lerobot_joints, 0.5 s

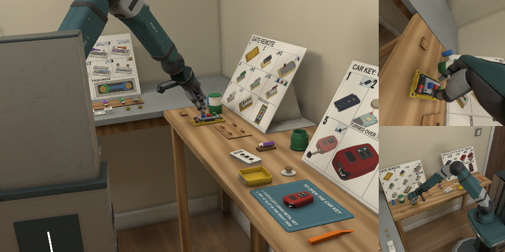R joints 46 35 104 -4 -35, 492 -452 53, -10 -39 -91, 95 -32 3, 15, tips 15 26 124, 15 68 125, 7 44 72. Torso joints 549. Base. Camera -1026 -207 514, 94 -12 -32, -15 -99 -7
{"j1.pos": 45.7, "j2.pos": 35.1, "j3.pos": 103.9, "j4.pos": -3.8, "j5.pos": -35.0, "grip.pos": 16, "thumb_x.pos": 14.9, "thumb_y.pos": 25.9, "thumb_z.pos": 124.4, "index_x.pos": 15.1, "index_y.pos": 68.0, "index_z.pos": 125.0, "middle_x.pos": 6.6, "middle_y.pos": 43.9, "middle_z.pos": 72.3, "t1.pos": 549.3, "forward.pos": 0.0, "left.pos": 0.0, "turn_left.pos": 0.0}

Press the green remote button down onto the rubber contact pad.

{"j1.pos": 46.0, "j2.pos": 23.1, "j3.pos": 111.8, "j4.pos": 0.3, "j5.pos": -34.8, "grip.pos": 74, "thumb_x.pos": 14.9, "thumb_y.pos": -11.6, "thumb_z.pos": 123.1, "index_x.pos": 15.1, "index_y.pos": 105.3, "index_z.pos": 124.2, "middle_x.pos": 6.6, "middle_y.pos": 43.9, "middle_z.pos": 74.0, "t1.pos": 549.3, "forward.pos": -0.1, "left.pos": 0.0, "turn_left.pos": 0.0}
